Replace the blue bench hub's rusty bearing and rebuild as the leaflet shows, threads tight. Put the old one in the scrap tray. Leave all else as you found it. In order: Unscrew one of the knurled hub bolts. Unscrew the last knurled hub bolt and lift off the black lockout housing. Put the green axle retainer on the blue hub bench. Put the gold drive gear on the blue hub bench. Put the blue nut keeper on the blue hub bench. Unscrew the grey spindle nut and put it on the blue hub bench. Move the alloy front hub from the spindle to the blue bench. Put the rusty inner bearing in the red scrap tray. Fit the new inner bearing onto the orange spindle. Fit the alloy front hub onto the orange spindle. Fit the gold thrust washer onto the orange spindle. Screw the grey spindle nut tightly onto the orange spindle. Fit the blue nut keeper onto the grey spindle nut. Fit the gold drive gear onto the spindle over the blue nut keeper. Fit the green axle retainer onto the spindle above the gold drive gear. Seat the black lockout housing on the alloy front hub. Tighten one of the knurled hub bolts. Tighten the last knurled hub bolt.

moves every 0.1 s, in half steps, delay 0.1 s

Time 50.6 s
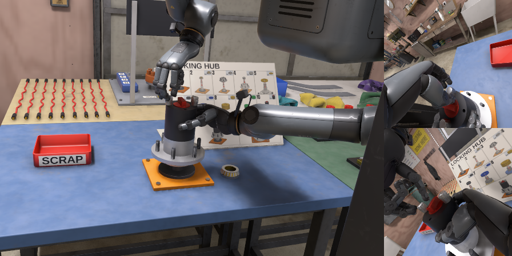C520 R503585486405526484484499599077t517501624i528594625m506595625r483594621e619547416 L494566483500600500564500577024t517473623i525433624m506432625r487460566e485462442

Ri500475499r498494500 L503500500502608501500
Rt503542495i500475499r498494500 L503500500499608502500e516442490
Ri500475499r498494500 L500502500499608502500
Ri500476500r498493501 L500502500502606501500
Ri500476500r498493501 L501500498500606500500e479462475
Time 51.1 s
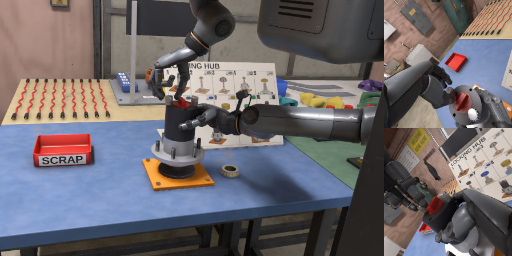C520 R503585486405526484483500599077t517501624i528594625m506595625r483594621e619548416 L494567483500600499598500482024t517473623i525433624m506432625r487460566e489447440

Ri500476500r498493501 L501500498500600500500
Ri500475500m499486499r498494500 L500502500501584498500
Ri500475500m499486499r498494500 L500502500500548500500
Ri500475499m499486499r498494500 L502500501502516501500
Ri500475499m499486499r498494500
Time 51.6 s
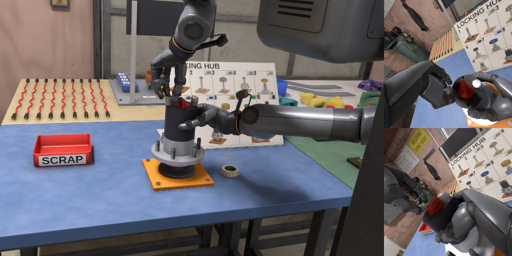C520 R503585485405526484484500599077t517501624i528594625m506595625r483594621e619547416 L494567482500600499563499422024t517473623i525433624m506432625r487460566e485439435

Ri500475499m499486499r498493501
Ri500476500r498493501 Lt500498500i500501500m500503500
Ri500476500r498493501 Lt500492500i499506500m500508500
Ri500476500r498494500 L502498501500498500500t500497500i500503501m500502500
Ri500476500r498494500 Lt501490497i500504499m500504498r500500499
Ri500476500r498494500 L500498503500496500500t502478492i499509497m500509495r500500497
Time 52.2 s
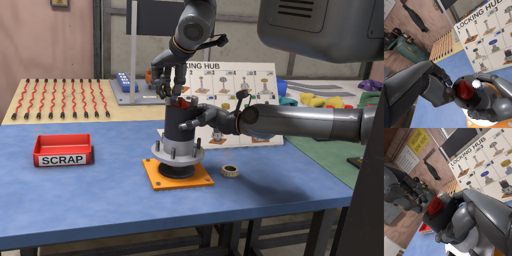C520 R503585486405526484484500599077t517501624i528594625m506595624r483594621e619547416 L494567482500600500563500422016t517469624i525437624m506438625r487460566e485439435

Ri500475500r498494500 L499500502500492500500t504466484i499516493m500516492
Ri500475500r498493501 L499498502500484500500t505466484i499515494m500516493r500500497
Ri500475499r498493501 L499498502500458500500t505466484i499515495m500516493r500500497
Ri500475499r498493501 L497498503500428500500i499515495r500500497
Ri500475499r498494500 L499498504500406500500i499515494r500500497
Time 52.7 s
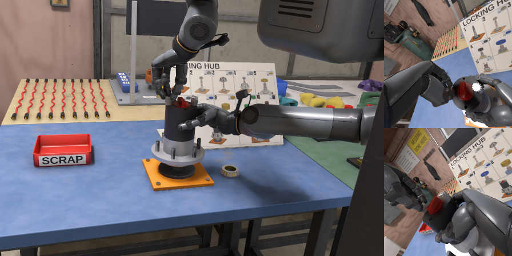C520 R503585486405526484484500599077t517501624i528594625m506595624r483594621e619547416 L494567482500600500575500434009t517465622i525439623m506439623r487460563e486441436

Ri500476500r497494500 L497500503500394500500m500517492r500500497
Ri500476500r497494500 L499500502500390500500
Ri500476500r498494500 L499500502498390499500
Ri500476500r498493501 L499500502498390499500t505467483r500499498
Ri500476500r498493501 L498500499500390500500
